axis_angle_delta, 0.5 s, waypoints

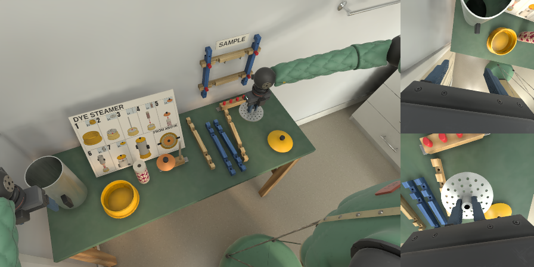R 667 -275 128, 0 0 -100, -23 -97 0, 21. L 666 633 315, 0 0 -100, -22 -97 0, 82. Base. Camera 279 400 1051, 39 -36 -85, -60 -80 6

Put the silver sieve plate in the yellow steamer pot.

right position: -5.9 16.1 3.8; rotation: 0.50 0.85 0.17 0.2; gripper: 0.0
left position: 0.1 0.0 -0.1
base: 0.0 0.0 0.0
